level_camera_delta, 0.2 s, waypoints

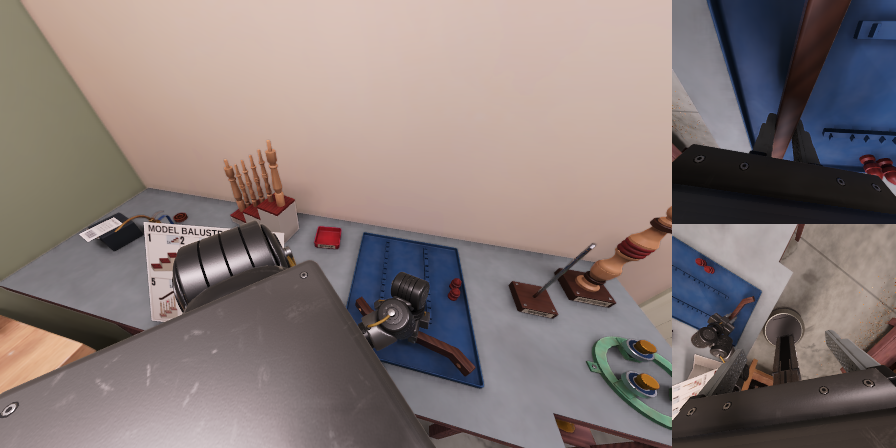R 395 193 20, 0 100 0, 50 0 -87, 110. L 230 695 274, 22 97 -12, 45 1 89, 22. Base. Head 60 42. Camera 759, 0 67 74, 100 0 0

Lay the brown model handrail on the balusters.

R500500500 L500498500500500500478 B500500500
